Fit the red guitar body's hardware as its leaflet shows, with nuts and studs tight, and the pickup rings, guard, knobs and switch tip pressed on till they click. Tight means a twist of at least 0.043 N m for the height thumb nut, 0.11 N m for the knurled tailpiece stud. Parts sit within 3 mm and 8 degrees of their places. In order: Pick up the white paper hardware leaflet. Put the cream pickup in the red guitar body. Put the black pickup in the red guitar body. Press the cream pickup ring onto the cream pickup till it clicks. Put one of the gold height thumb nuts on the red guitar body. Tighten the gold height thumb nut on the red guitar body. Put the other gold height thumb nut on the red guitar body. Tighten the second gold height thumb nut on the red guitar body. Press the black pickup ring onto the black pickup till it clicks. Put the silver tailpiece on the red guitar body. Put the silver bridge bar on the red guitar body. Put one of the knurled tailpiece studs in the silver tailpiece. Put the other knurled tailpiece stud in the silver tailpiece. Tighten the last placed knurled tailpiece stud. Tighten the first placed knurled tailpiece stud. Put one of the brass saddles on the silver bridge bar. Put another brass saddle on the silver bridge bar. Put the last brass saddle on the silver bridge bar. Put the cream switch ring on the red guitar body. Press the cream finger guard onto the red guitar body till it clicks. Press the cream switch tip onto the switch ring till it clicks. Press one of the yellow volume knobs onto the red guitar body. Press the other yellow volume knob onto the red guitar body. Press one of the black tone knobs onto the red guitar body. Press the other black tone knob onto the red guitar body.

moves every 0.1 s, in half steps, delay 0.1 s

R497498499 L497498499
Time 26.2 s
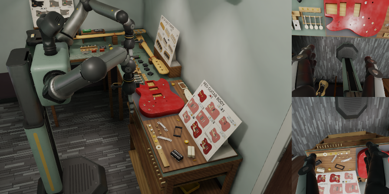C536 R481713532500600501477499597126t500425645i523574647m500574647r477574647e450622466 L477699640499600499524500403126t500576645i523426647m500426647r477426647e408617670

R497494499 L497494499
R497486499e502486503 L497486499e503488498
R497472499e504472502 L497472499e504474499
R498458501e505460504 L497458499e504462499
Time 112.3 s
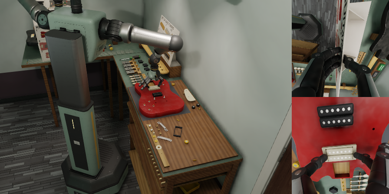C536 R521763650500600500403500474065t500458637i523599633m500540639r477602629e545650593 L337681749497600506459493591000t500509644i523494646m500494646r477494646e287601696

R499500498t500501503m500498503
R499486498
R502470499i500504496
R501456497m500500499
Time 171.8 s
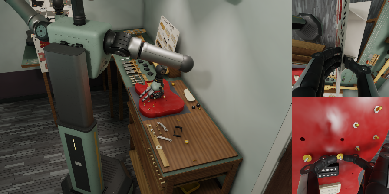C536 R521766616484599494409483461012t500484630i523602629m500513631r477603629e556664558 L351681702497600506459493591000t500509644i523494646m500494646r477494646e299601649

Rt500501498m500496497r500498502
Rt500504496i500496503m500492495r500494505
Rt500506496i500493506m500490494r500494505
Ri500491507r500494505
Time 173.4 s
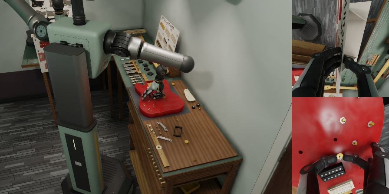C536 R521766616484599499401484496012t500484629i523582643m500513631r477583643e556662554 L351681702497600506459493591000t500509644i523494646m500494646r477494646e299601649

R498498494500550500500
R498498494500554500500r500497501
R498498494500542500500
R498498497500524500500
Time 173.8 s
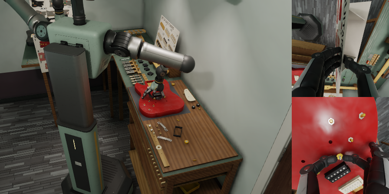C536 R521766616484599504405484527011t500484629i523579645m500512631r477579644e556661552 L351681702497600506459493591000t500509644i523494646m500494646r477494646e299601649

hold
hold
Rt500505497i500499500m500491495r500499501
Rt500502499m500496498r500499500
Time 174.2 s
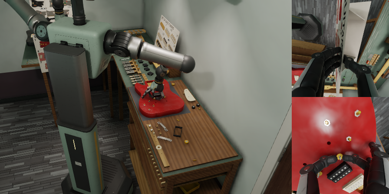C536 R521766616485599505407484533011t500484629i523579645m500512631r477579645e556661551 L351681702497600506459493591000t500509644i523494646m500494646r477494646e299601649

Rt500499500i500501500m500501500r500500499
Ri500501500r500501500
Rt500499500r500501500
Rt500499500m500502500
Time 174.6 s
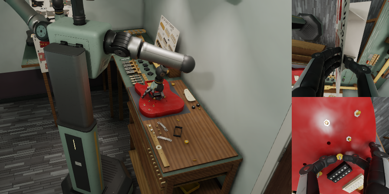C536 R521766616485599505407484533012t500483629i523579645m500513631r477579644e556661551 L351681702497600506459493591000t500509644i523494646m500494646r477494646e299601649

Rt500497500m500503500
Rt500493500i500505497m500507500r500505497
Rt500490501i500513493m500510500r500514492
Rt500490500i500517489m500511500r500516490
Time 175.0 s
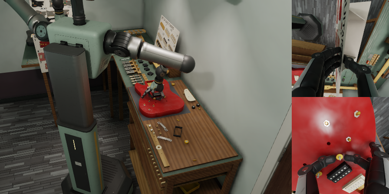C536 R521766616485599505407484533021t500479629i523582644m500517631r477581643e556661551 L351681702497600506459493591000t500509644i523494646m500494646r477494646e299601649

Rt500489500i500515489m500511500r500516490
Rt500489502i500509493m500510500r500511492
Rt500490502r500507495
Rt500491503i500506495
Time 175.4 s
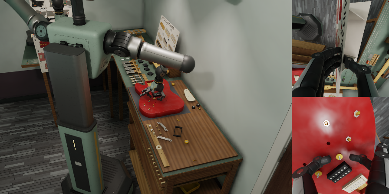C536 R521766616485599505407484533042t500469629i523595635m500529631r477599632e556661551 L351681702497600506459493591000t500509644i523494646m500494646r477494646e299601649

Rr500502498
Rt500494503i500503497
Rt500494503
R504498495i500502498
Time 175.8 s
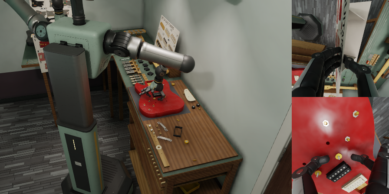C536 R520766616485599505407484533050t500465630i523601631m500532631r477602630e556661551 L350681702497600506459493591000t500509644i523494646m500494646r477494646e299601649

R504490495i500504497
R502478496
R501468497t500501499i500502498
R510470479502482499500t500505497
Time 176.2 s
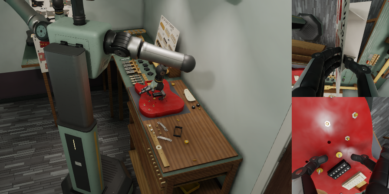C536 R521764616485599505407484533055t500460633i523602630m500532631r477602629e556659550 L351681702497600506459493591000t500509644i523494646m500494646r477494646e299601649

R519482456502456499500
R525494443501434497500t500504498
R527500442502420496500
R531502437502410496500
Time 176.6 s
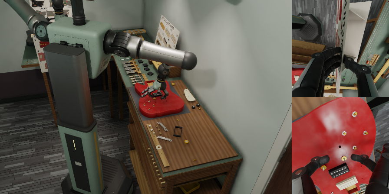C536 R525760606485599501401485497050t500465630i523603629m500533631r477602629e557653545 L350681702497600506459493591000t500509644i523494646m500494646r477494646e299601649

R530502433502412496500
R531500430502410496500
R531500427503408498500
R529502428504410499500
